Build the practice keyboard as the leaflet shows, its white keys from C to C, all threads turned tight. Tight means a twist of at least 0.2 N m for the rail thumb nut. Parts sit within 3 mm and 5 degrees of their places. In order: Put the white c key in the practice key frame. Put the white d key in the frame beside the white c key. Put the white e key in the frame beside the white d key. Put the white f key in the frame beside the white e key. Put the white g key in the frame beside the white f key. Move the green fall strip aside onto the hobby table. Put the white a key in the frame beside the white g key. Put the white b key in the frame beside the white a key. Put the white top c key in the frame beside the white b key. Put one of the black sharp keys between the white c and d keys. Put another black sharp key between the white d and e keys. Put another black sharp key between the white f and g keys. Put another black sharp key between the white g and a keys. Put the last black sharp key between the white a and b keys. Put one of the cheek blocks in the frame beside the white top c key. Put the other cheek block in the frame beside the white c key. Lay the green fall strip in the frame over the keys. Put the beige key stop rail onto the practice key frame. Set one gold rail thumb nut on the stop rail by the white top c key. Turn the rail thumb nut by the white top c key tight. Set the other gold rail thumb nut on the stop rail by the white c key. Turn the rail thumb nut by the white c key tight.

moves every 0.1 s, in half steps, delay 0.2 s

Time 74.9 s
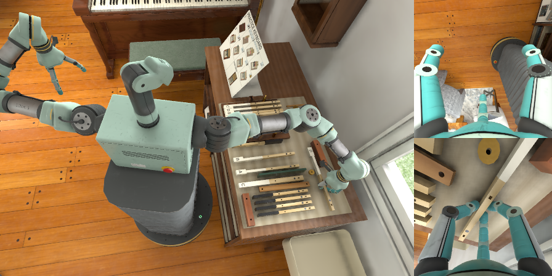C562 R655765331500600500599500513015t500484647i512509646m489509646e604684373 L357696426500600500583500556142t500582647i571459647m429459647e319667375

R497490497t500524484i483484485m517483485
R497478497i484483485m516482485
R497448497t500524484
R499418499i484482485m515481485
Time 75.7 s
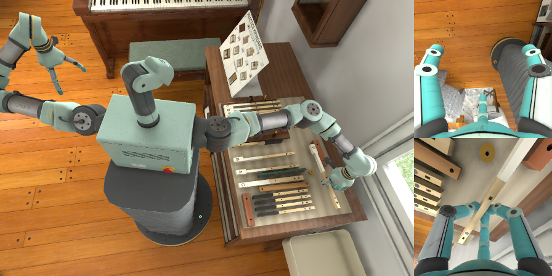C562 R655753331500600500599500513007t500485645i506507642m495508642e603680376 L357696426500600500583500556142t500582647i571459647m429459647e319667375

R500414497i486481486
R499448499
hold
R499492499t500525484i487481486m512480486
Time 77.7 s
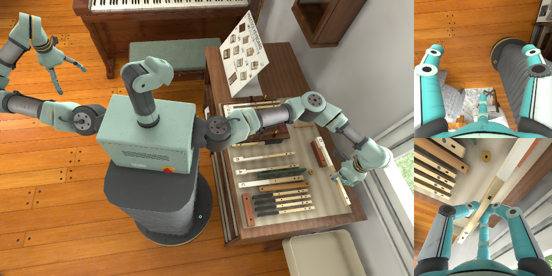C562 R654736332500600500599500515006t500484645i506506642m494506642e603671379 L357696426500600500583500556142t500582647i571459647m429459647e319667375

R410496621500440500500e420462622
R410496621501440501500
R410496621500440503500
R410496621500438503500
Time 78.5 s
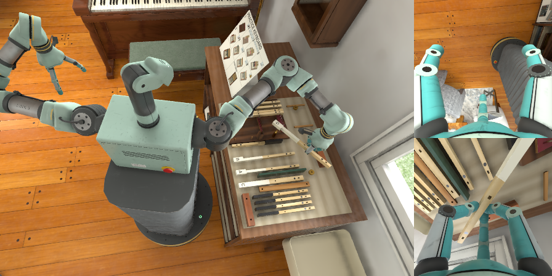C562 R629735368500600500572500569006t500484645i507506642m494506642e579661414 L357696426500600500583500556142t500582647i571459647m429459647e319668376

R411500622499440501500e378482567
R413500621500440500500e375478559
R413500621501440501500e373482552
R413500621501440501500e376488543
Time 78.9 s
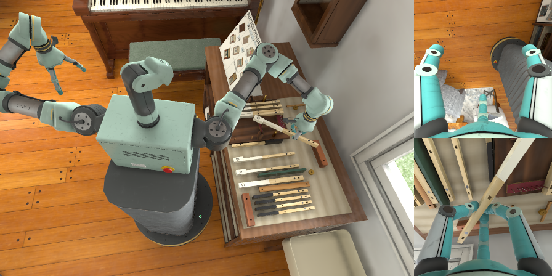C562 R615736388499600499546501589006t500484645i507506642m494506642e561659426 L357696426500600500583500556142t500582647i571459647m429459647e319668375

R413500621500438503500e377494536
R414502620499440501500e381500529
R423520604499448501500e398512523
R440540583500458500500
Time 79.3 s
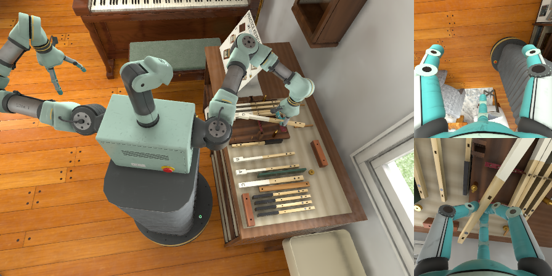C562 R602736407499600499515501599006t500484645i507506642m494506642e541656434 L357696426500600500583500556142t500582647i571459647m429459647e319668375

R461564551501474501500
R481576526501486501500
R495560509
hold
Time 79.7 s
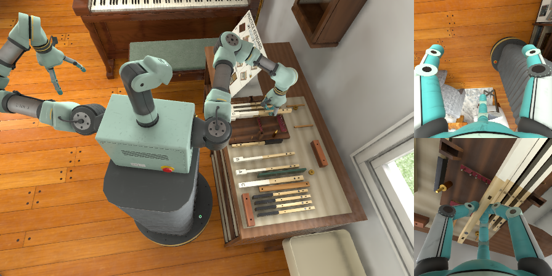C562 R591741422499600498490502599006t500484645i507506642m494506642e528659437 L356696426500600500583500556142t500582647i571459647m429459647e319668375

hold
hold
hold
Rt500529480m505480491
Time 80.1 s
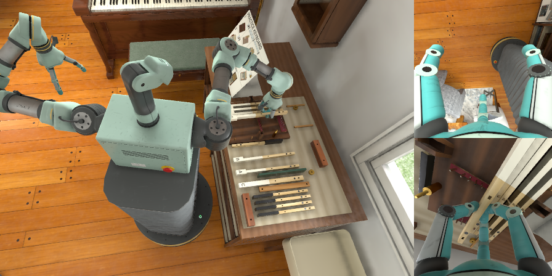C562 R591749423499600498487501599006t500484645i507506642m494506642e527665438 L357696426500600500583500556142t500582647i571459647m429459647e319668375

R503500497
hold
hold
hold
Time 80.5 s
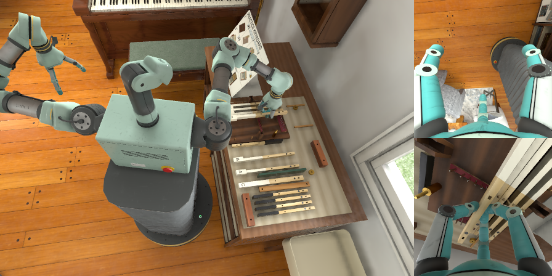C562 R590749423499600499487501599006t500484645i507506642m494506643e527665438 L356696426500600500583500556142t500582647i571459647m429459647e319668375

hold
hold
hold
R504498498
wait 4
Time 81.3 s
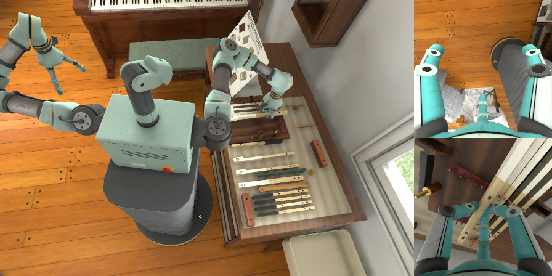C562 R591749423499600499487501599006t500484645i507506642m494506643e528666438 L356696426500600500583500556142t500582647i571459647m429459647e319668375

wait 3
R500500497
R500502497501500501500
hold
R501502496503500503500
R503502497
R503504497504500501500
R501508499
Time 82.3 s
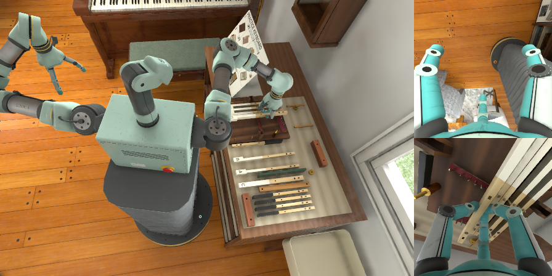C562 R591749423498600499487500599006t500484645i507506642m494506643e528666438 L356696426500600500583500556142t500582647i571459647m429459647e319668375

R500514497
R500518497
R501520496500498500500
R503516497
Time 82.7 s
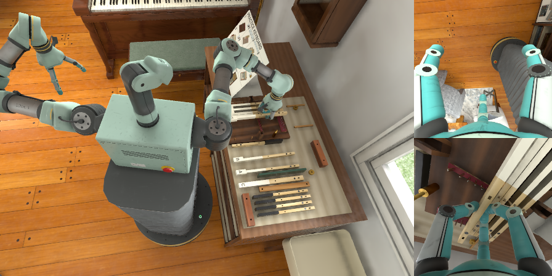C562 R591751423498600501487499599006t500484645i507506642m494506643e529666438 L356696426500600500583500556142t500582647i571459647m429459647e319668375

hold
hold
R501500499501502499500
hold
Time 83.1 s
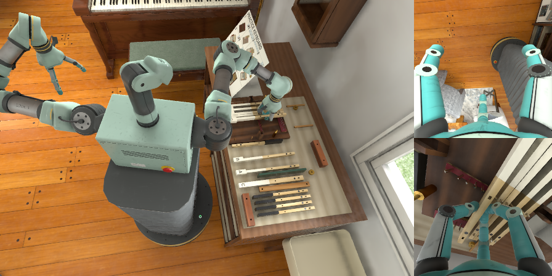C562 R591754423498600501487499599006t500484645i507506642m494506643e529669438 L356696426500600500583500556142t500582647i571459647m429459647e319668375

hold
hold
hold
Rt500516491i496491496m503490496
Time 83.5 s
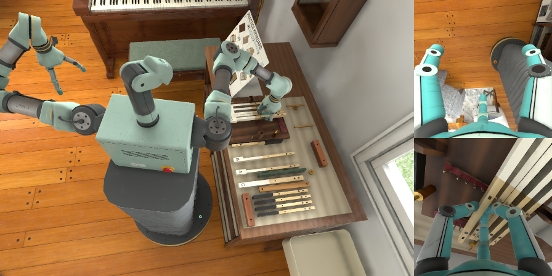C562 R591754423499600501487499599006t500484645i507506642m494506643e529669438 L356696426500600500583500556142t500582647i571459647m429459647e319668375

Rt500499500i499500500m501500500
Rt500499500i501501500m499501500
Rt500498500i502501500m498501500
hold
R501498499
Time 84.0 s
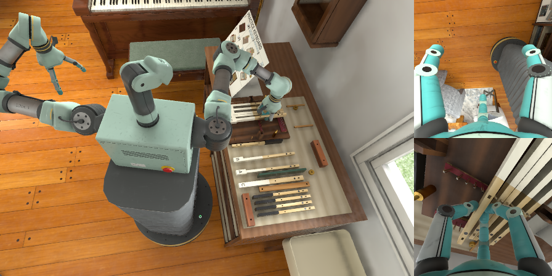C562 R591754423499600501487499599010t500481646i508507643m494507643e529669438 L356696426500600500583500556142t500582647i571459647m429459647e319668375

hold
Ri505502502m494502502
Rt500500501i507503503m492503503
Rt500499501i507503503m492503503
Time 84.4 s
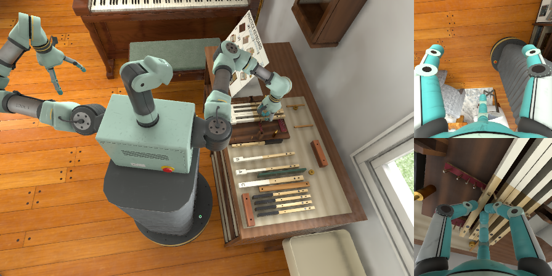C562 R591754423499600501487499599012t500481645i509507643m492507643e529669438 L356696426500600500583500556142t500582647i571459647m429459647e319668375

Ri505502502m494502502
hold
Ri503501501m497501501
R501476496i503501501
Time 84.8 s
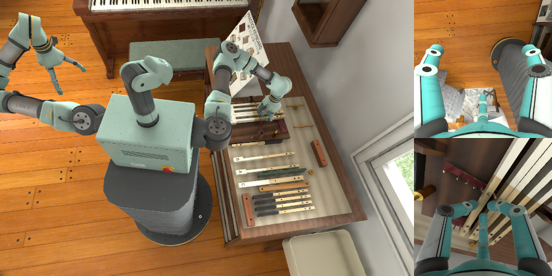C562 R591754423499600501487499599022t500480646i515510646m484510646e529669438 L356696426500600500583500556142t500582647i571459647m429459647e319668375

R503436494t500499500i503501501m498501501
R506410473e508422491
R513412439i501500500e526418486
R519438403i499500500e546430483
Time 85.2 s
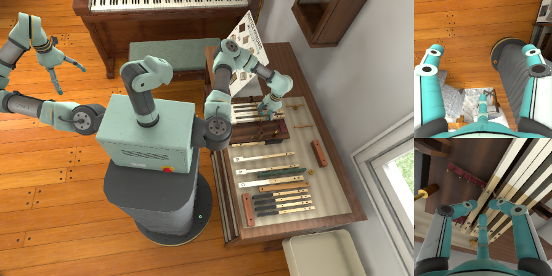C562 R591747422499600501487499599027t500479646i519511647m482511647e528664437 L357696427500600500583500556142t500582647i571459647m429459647e319668375

R525466376i499500500
R526486366
R526496360497500500500
R527502359
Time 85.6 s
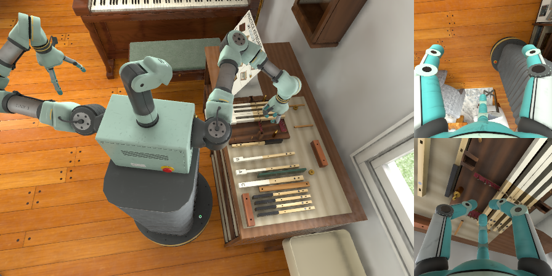C562 R593739409499600502487498599027t500479646i518511647m481511647e534655435 L356696426500600500583500556142t500582647i571459647m429459647e319668375

R527506359e605490460
R527514359499498499500
R524520359
R524526359
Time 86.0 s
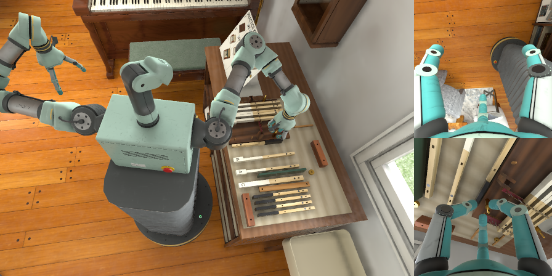C562 R598740385499600501487499599026t500479646i518511647m481511647e554652428 L356696426500600500583500556142t500582647i571459647m429459647e319668375

R526528360
R524528367
R523526377e602520422
R519522397e581516433
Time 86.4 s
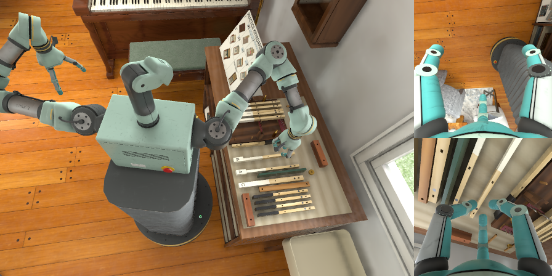C562 R601744366499600501487499599026t500479646i518511647m481511647e568653421 L357696426500600500583500556142t500582647i571459647m429459647e319668375

R514516423
R508510450499500499500
hold
hold
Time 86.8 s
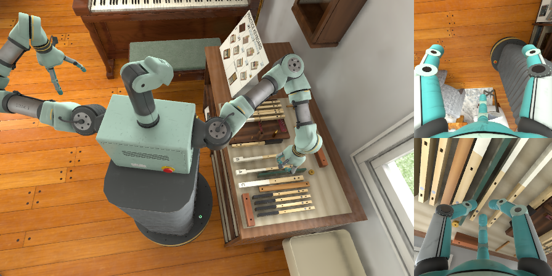C562 R604747350499600501487499599026t500479646i518511647m481511647e582656409 L357696426500600500583500556142t500582647i571459647m429459647e319668375

hold
hold
hold
hold
hold
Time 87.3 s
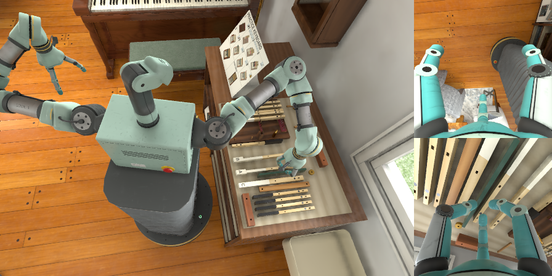C562 R604748348500600500486500599026t500479646i518511647m481511647e584657407 L357696426500600500583500556142t500582647i571459647m429459647e319668375

R499516504
R498534511
R496552513
R496558510
R499554504
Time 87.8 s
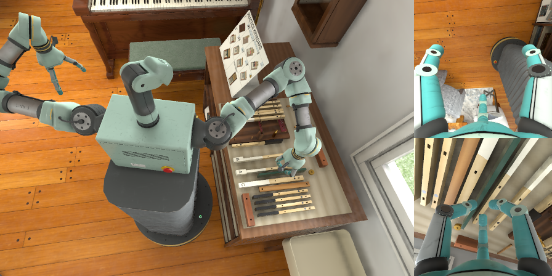C562 R604752350500600500486500599026t500479646i518511647m481511647e584660408 L357696426500600500583500556142t500582647i571459647m429459647e319668375

R500544500
R500528500
Rt500500501
hold
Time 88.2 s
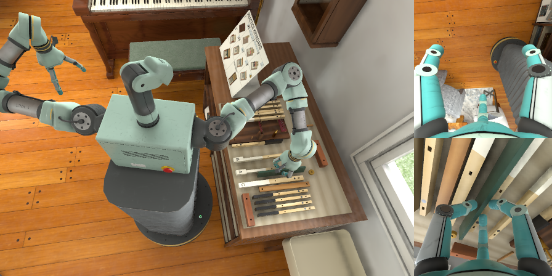C562 R604759350500600500486500599026t500479646i518511647m481511647e585665408 L357696426500600500583500556142t500582647i571459647m429459647e319668375

hold
hold
Rt500506500i495497500m505497500
hold
Rt500506500i495497500m505497500
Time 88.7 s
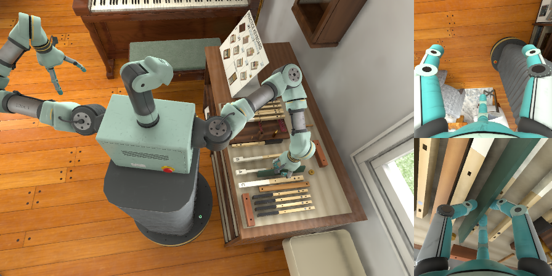C562 R604760351500600500486500599026t500479647i518511647m481511647e585667408 L357696426500600500583500556142t500582647i571459647m429459647e319668375

Rt500501500i495497500m505497500
Rt500500499i495496499m506497499
Ri494496499m506496499
Ri494496499m506496499
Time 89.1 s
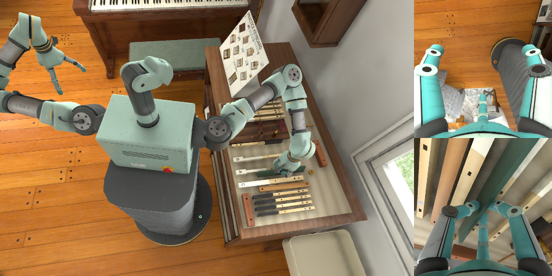C562 R604760350500600500486500599016t500483648i513508648m486508648e585667408 L357696426500600500583500556142t500582647i571459647m429459647e319668375

Rm505496499
Ri495496499m505496499
Rt500503499i498498499m502498499
Rt500513494i487491491m513492491
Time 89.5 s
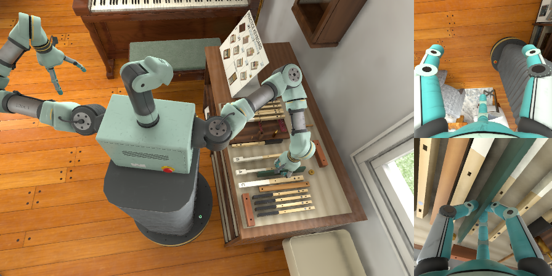C562 R604760351500600500486500599009t500481647i508505647m492505647e585667408 L357696426500600500583500556142t500582647i571459647m429459647e319668375

R500500497t500523488i475485480m524485480
Rt500529483i469482471m531482471
Rm530482472
R500494497t500527483
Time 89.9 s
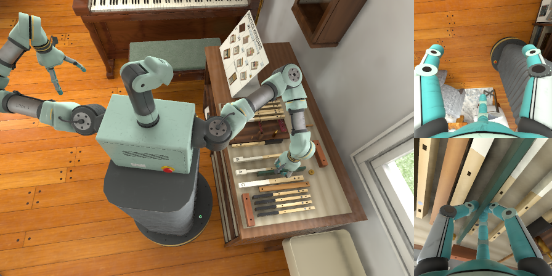C562 R604760351500600500486500599005t500483647i505504646m494504646e585667408 L357696426500600500583500556142t500582647i571459647m429459647e319668375

R500486497
R500466497
R500440500
R500414500e485430502
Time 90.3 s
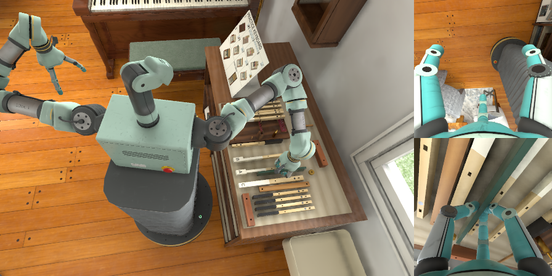C562 R604760350500600500487500599003t500484646i505504646m495504645e585666408 L357696426500600500583500556142t500582647i571459647m429459647e319668375

R500398500
R499408499
R500436497
hold
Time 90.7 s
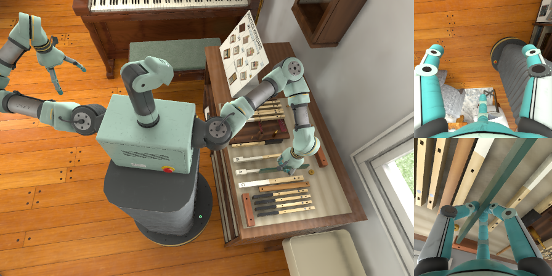C562 R604749351500600500486500599003t500484646i505504646m495504645e583658408 L357696426500600500583500556142t500582647i571459647m429459647e319668375

R500488497
hold
hold
hold
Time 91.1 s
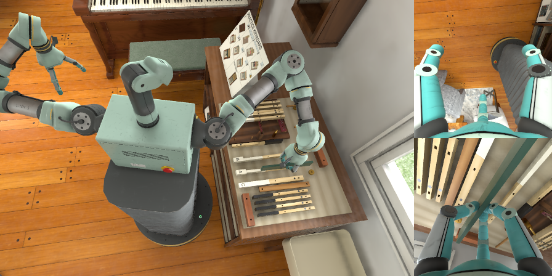C562 R604742350500600500486500599003t500484646i505504646m495504645e581652409 L357696426500600500583500556142t500582647i571459647m429459647e319668375

R532498486500470500500
R563498473500442500500
R592498462500418500500
R607498457500408500500
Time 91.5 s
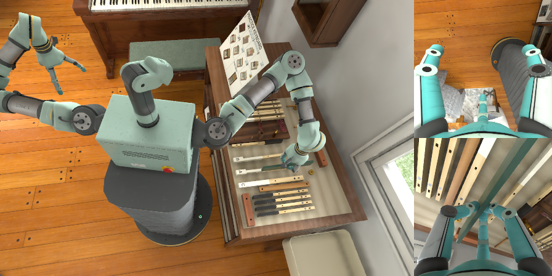C562 R606742350500600500480500598003t500484646i505504646m495504645e582652408 L357696426500600500583500556142t500582647i571459647m429459647e319668375

R611500456500404500500
R613500457500404500500
R611502456501404499500
R610502457500404497500
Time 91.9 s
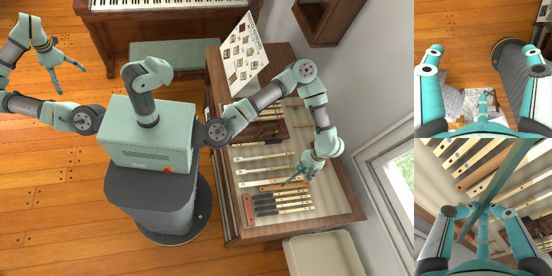C562 R622742344499600500437500577003t500484646i505504646m495504645e590650398 L357696426500600500583500556142t500582647i571459647m429459647e319668375

R609506456500404497500
R609508456500402497500
R607512457500404497500
R599518461500408497500
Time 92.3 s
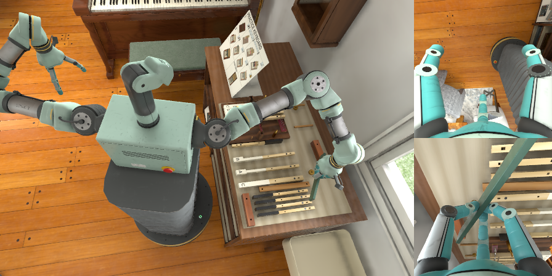C562 R639743337500600500407500536003t500484646i505504646m495504645e597651385 L357696426500600500583500556142t500582647i571459647m429459647e319668375

R577536470500430497500
R549554480499456499500
R525562488
R511558494
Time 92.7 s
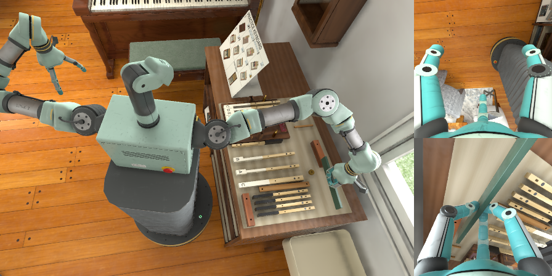C562 R654748331500600500401500488003t500484646i505504646m495504645e605657368 L357696426500600500583500556142t500582647i571459647m429459647e319668375

R503548497501498499500
R500542500
R499534499
R499526499
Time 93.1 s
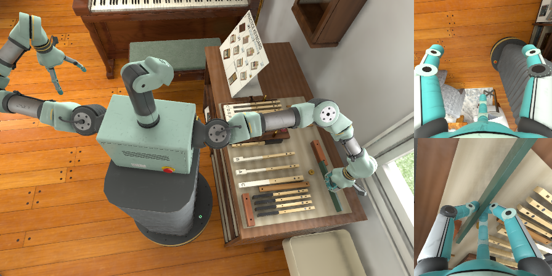C562 R656756330500600500401500485003t500484646i505504646m495504645e606661365 L357696426500600500583500556142t500582647i571459647m429459647e319668375

hold
Rt500521489i477485481m523486481
R499500499t500507497i491495495m509495495
Rt500499500i501500500m499500500
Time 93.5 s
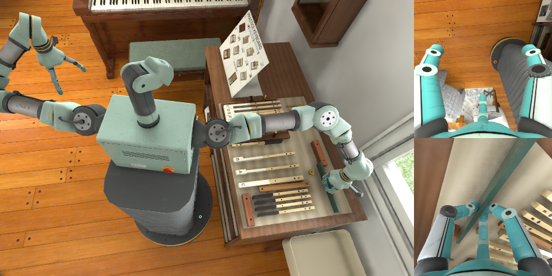C562 R656761331500600500401500485003t500484646i505504646m495504645e607664363 L357696426500600500583500556142t500582647i571459647m429459647e319668375

Rt500498500i502501500m498501500
Rt500498499i502501499m498501499
Rt500497499i503502499m497502499
Rt500491499i512506500m489506500
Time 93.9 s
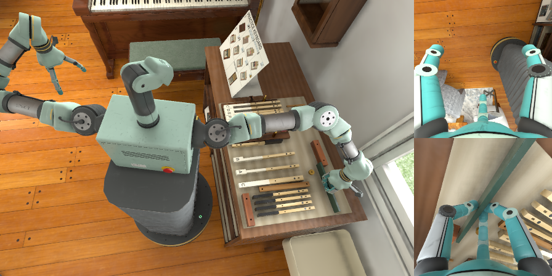C562 R656761331500600500401500485009t500481647i507505646m492505646e607664363 L357696426500600500583500556142t500582647i571459647m429459647e319668375

Rt500492500i513506501m489506501
Rt500497500m491505501
Rt500503501m495502501
hold
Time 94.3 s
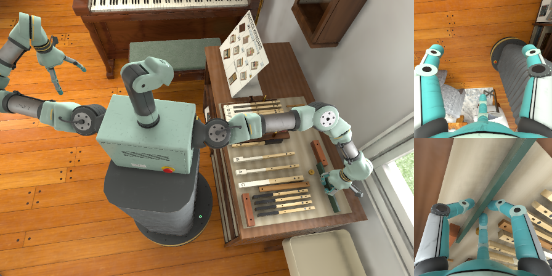C562 R656761331500600500401500485029t500473646i517510646m483510646e607664363 L357696426500600500583500556142t500582647i571459647m429459647e319668375

Rt500502500
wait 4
R496496499
hold
hold
hold
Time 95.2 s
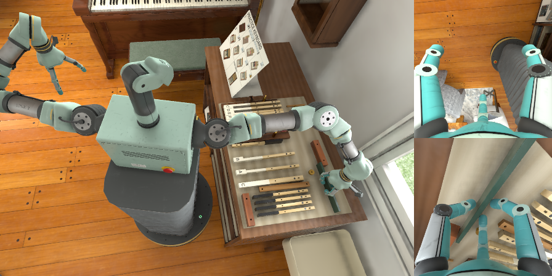C562 R656761331500600500401500485031t500476646i521512647m480512646e607664363 L357696426500600500583500556142t500582647i571459647m429459647e319668375

hold
R499474499
R499452499
R500434500
R499432499
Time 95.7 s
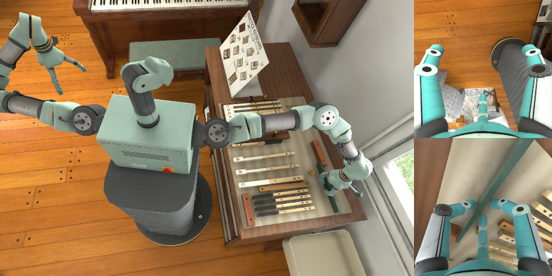C562 R655760331500600500401500485031t500476646i521512647m480512646e606663363 L357696426500600500583500556142t500582647i571459647m429459647e319668375

R499448499
R499468499
hold
hold
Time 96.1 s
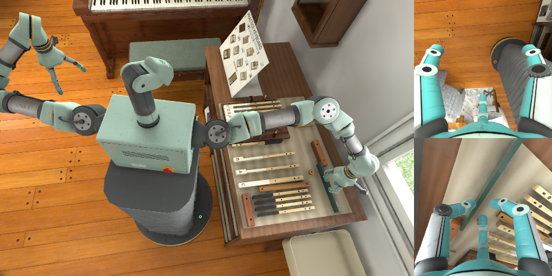C562 R656751331501600500401501485031t500476646i521512647m480512646e605658366 L357696426500600500583500556142t500582647i571459647m429459647e319668375

hold
R493456505500504500500
R484422515500512500500
R462416538500536500500
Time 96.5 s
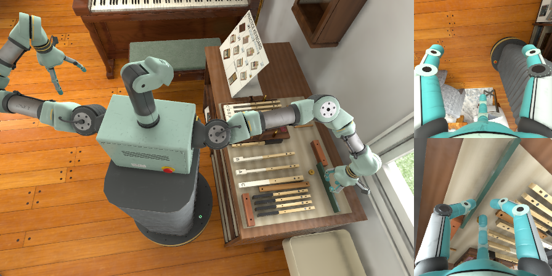C562 R656749331500600500401500485031t500476646i521512647m480512646e605658367 L357696426500600500583500556142t500582647i571459647m429459647e319668375

R439440560500562500500
R421470580500582500500
R412488590500592500500
R408496597501594501500
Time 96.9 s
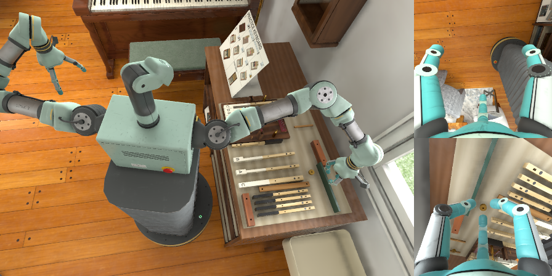C562 R650739337501600500400501505031t500476646i521512647m480512646e601651375 L357696426500600500583500556142t500582647i571459647m429459647e319668375

R405498597501592501500
R406498596501592501500
R414498587501588501500
R437498562500566503500
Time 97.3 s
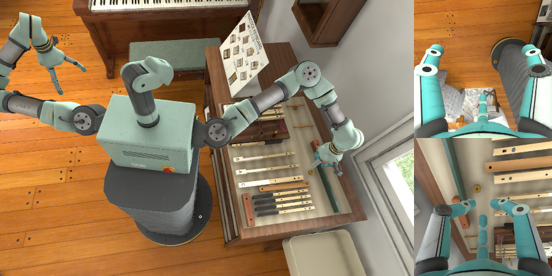C562 R634738354501600500418501557031t500476646i521512647m480512646e589651399 L357696426500600500583500556142t500582647i571459647m429459647e319668375

hold
hold
R497498500501506501500
hold
